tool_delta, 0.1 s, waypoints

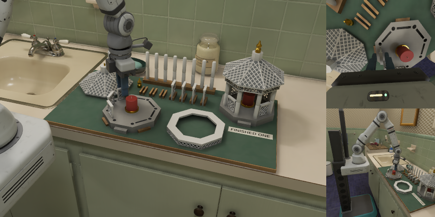R -120 542 904, 0 100 0, 48 0 -88, 23. Base. Camera 1413, 1 56 83, 100 -2 0

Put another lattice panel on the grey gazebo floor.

R500500480500500500500 B500500500
